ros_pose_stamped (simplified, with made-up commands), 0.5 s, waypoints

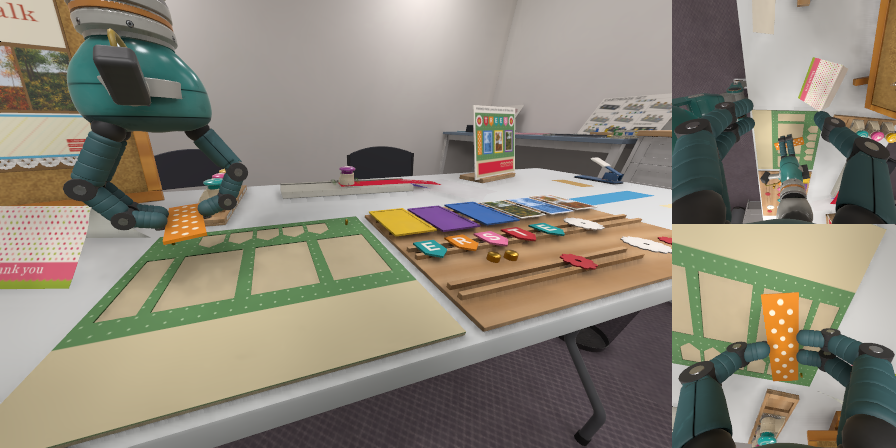R 429 76 839, -1 0 -100, -31 95 0, 26, tips 0 -23 130, 12 20 130, -12 20 131. L 399 295 1045, 1 0 -100, 100 0 1, 67, tips 0 43 146, 12 -41 146, -12 -41 146. Base. Head -14 24. Camera 183 -23 931, 89 -23 -41, -25 -97 0
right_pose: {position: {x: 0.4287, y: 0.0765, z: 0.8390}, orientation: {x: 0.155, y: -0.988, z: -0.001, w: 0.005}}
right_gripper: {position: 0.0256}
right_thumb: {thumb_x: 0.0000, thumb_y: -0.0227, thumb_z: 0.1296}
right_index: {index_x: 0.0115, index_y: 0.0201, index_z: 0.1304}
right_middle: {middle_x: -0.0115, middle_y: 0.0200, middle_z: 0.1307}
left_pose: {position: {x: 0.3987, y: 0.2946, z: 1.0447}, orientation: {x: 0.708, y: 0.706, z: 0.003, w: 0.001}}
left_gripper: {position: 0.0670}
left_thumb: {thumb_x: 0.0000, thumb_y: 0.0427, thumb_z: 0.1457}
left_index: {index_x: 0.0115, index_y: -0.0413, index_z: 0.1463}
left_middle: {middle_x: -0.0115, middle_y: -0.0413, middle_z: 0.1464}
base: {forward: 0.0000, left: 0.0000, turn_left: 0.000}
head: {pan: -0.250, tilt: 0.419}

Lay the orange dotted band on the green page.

right_pose: {position: {x: 0.4450, y: 0.1373, z: 0.7837}, orientation: {x: 0.005, y: -1.000, z: -0.004, w: 0.001}}
right_gripper: {position: 0.0107}
right_thumb: {thumb_x: 0.0000, thumb_y: -0.0207, thumb_z: 0.1287}
right_index: {index_x: 0.0115, index_y: 0.0184, index_z: 0.1296}
right_middle: {middle_x: -0.0115, middle_y: 0.0174, middle_z: 0.1298}
left_pose: {position: {x: 0.3989, y: 0.2945, z: 1.0447}, orientation: {x: 0.708, y: 0.707, z: 0.000, w: -0.001}}
left_gripper: {position: 0.0675}
left_thumb: {thumb_x: 0.0000, thumb_y: 0.0431, thumb_z: 0.1456}
left_index: {index_x: 0.0115, index_y: -0.0417, index_z: 0.1463}
left_middle: {middle_x: -0.0115, middle_y: -0.0416, middle_z: 0.1464}
base: {forward: -0.0003, left: 0.0003, turn_left: 0.000}
